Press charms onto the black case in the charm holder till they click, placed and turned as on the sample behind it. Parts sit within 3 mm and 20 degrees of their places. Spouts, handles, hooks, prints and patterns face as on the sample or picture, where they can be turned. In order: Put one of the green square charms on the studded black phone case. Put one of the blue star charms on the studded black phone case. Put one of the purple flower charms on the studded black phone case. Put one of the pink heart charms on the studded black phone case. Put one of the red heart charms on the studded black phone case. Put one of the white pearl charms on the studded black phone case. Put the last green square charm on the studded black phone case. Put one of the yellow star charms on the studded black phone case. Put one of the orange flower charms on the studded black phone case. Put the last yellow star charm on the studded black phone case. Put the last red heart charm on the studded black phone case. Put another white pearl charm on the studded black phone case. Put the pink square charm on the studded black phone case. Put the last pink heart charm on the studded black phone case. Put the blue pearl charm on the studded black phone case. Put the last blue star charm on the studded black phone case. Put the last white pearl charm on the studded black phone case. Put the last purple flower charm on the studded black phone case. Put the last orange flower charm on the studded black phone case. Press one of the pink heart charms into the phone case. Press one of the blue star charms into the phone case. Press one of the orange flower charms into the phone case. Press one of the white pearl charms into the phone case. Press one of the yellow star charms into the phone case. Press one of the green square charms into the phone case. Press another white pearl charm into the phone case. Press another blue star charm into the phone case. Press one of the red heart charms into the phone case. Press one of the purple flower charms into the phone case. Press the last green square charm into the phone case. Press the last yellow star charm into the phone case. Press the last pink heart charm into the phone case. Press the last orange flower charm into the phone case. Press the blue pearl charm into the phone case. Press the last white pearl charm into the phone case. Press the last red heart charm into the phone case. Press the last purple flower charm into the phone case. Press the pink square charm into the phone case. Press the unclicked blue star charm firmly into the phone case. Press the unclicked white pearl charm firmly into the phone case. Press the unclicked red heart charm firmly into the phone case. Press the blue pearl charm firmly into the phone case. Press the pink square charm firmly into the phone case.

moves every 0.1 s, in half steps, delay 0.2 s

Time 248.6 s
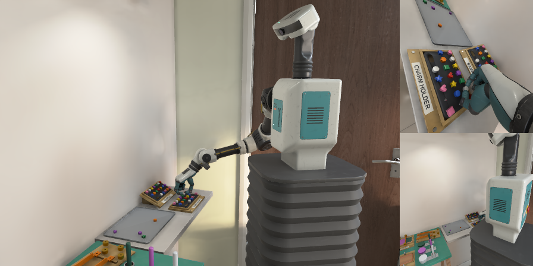C511 R480651615497600499406496465004t517532607i518558608m507543570r490541562l478540556e580580621

Ri499504500m500500504
Rr500500502
R499496498r500500502l500500501
R499494498
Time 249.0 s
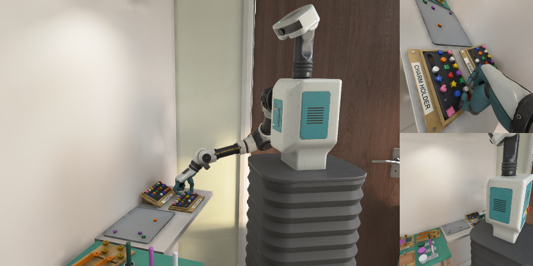C511 R480651615497600499406496465012t517527607i517566608m507543572r490541563l478540557e580580621

Rr500500502
R501492497l501499501
R501488497
R501482497m499500501
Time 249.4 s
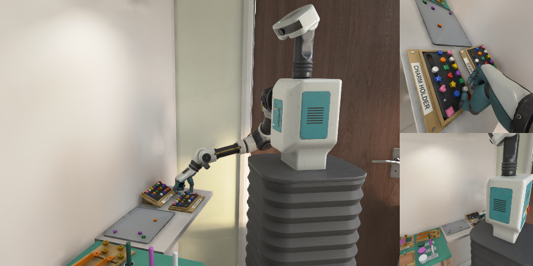C511 R480651615497600499406496465012t517528607i517566608m507543574r490541565l478540558e580579621

R498480492
R494478485500498500500
R487480471500494500500
R480484454500494500500
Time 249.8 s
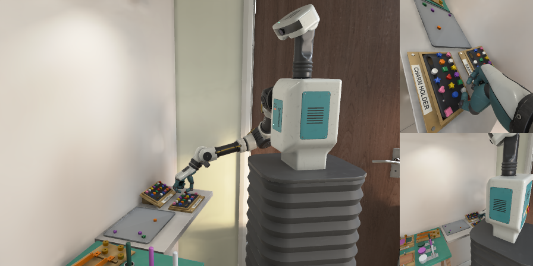C511 R480648614497600499406496465012t517528607i517566608m506543574r490541566l479539559e580577623

R473490435500494500500
R464494419500492500500
R458496407500490500500
R456498399500492500500
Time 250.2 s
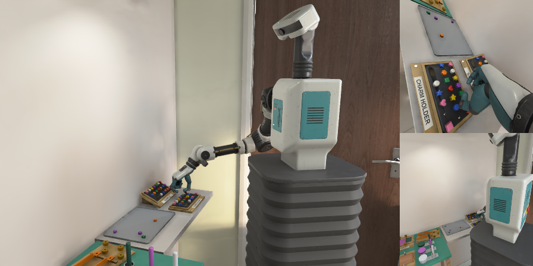C511 R476645606497600499408496462012t517528607i517566608m506543574r490541566l479539559e578583618

R456498399501492502500
R456498399500492500500
R455496397500492500500
R456496399500492500500
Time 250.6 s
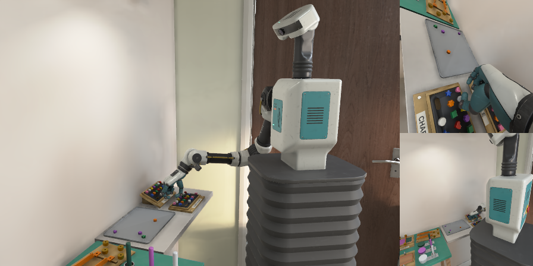C511 R467645586496600498410496456012t517528607i517566608m506543574r490541566l479539559e569597598

R458498398501492502500
R458498398501492502500
R458500398500492500500
R456502399500492500500
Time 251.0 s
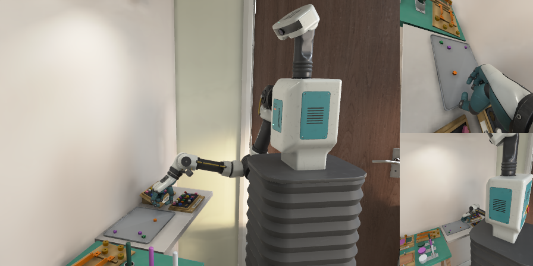C511 R458645565496600498413496451012t517528607i517566608m506543574r490541566l479539559e558604576

R458508402500492500500
R461512410500492500500
R466516418501492502500
R474516433501492502500
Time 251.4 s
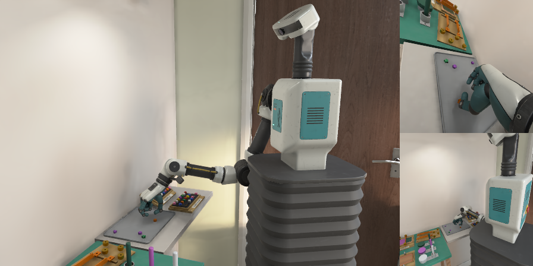C511 R449647545497600498416496446012t517528607i517566608m506543574r490541566l479539559e548602556

R479516448501492502500
R485512463500494500500
R491510475500494500500
R497504486
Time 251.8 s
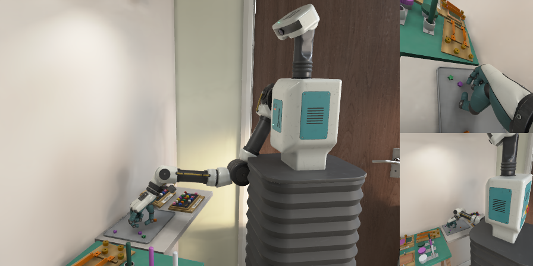C511 R442651531497600498419496441012t517528607i517566608m506543574r490541566l479539559e541598546

R501502493
hold
hold
hold
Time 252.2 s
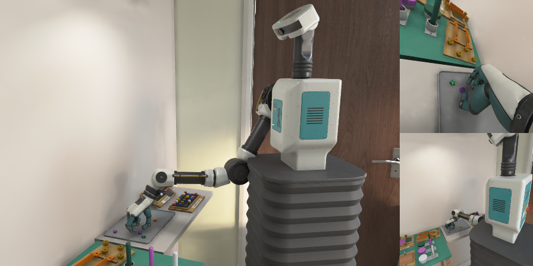C511 R441653527497600498421497439012t517528607i517566608m506543574r490541566l479539559e539597545

hold
hold
hold
R504496500
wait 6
R504502498
R504506498
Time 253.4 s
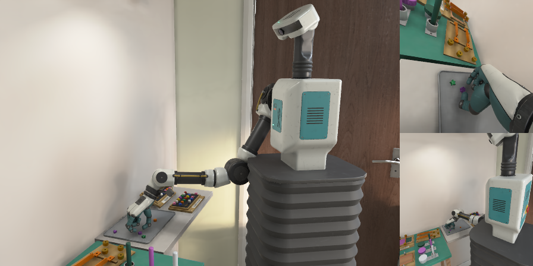C511 R441653527497600498421496439012t517528607i517566608m506543574r490541566l479539559e539597545

R505510497
R504508498
R504504498
R502500499
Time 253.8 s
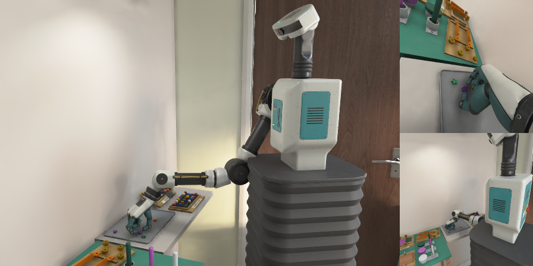C511 R441654527497600498421496439012t517528607i517566608m506543574r490541566l479539559e539597545

hold
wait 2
R502500499t500505500i501494500
hold
R502500499
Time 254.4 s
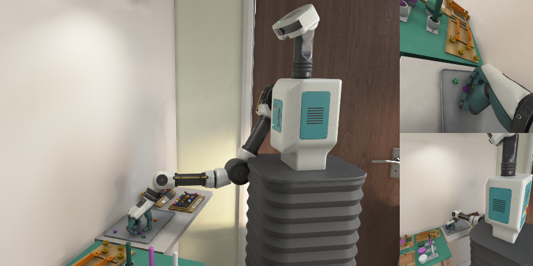C511 R441655527497600498421496439012t517528607i517566608m506543574r490541566l479539559e539597545

Ri500494500
Rt500501500i500494500
Rt500498500
Rt500500499i500498498m500500499r500500499
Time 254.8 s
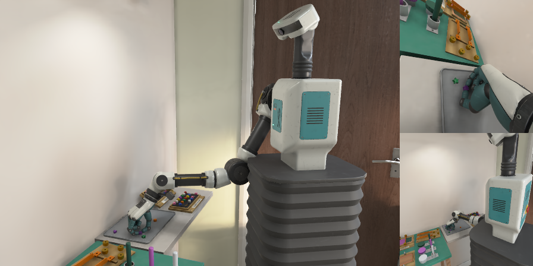C511 R441656527497600498421496439004t517533607i518560608m506543574r490541566l479539559e539597545

Rm500500497r500500497l500500498
Rt501504498i501498498
R503494496m500500497r500500497l500500497
R503488496
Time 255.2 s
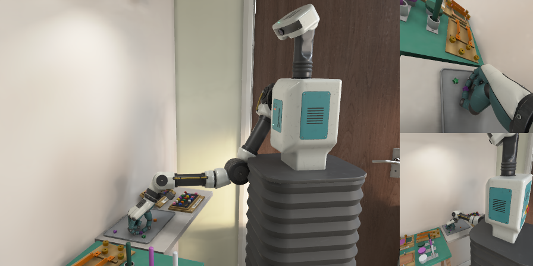C511 R441656527497600498421496439004t517532606i518558608m506543573r490541565l479539559e539597545

R504482498t500501500i500497499m500500498
R502476499
R504472503498504501500
R506468508498510501500
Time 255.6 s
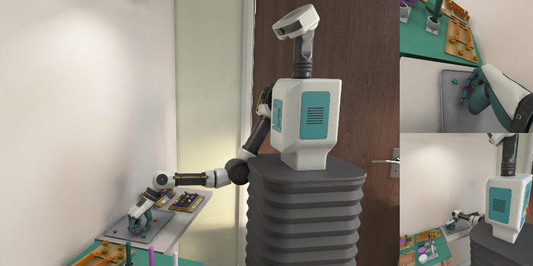C511 R442654527497600498421496439002t518533606i519558608m506543570r490540562l478539556e539597545

R516470521500518500500
R521470536502526499500
R530476552500534500500
R536482565500536500500
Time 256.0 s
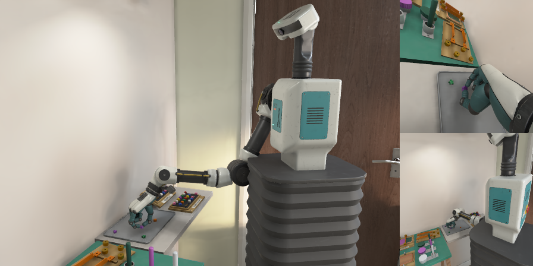C511 R443649529496600498417496444002t518533607i518558608m506543569r490540562l478539556e542598545

R542488575500538500500
R544494579502538499500
R545496581502538499500
R546498582500536500500
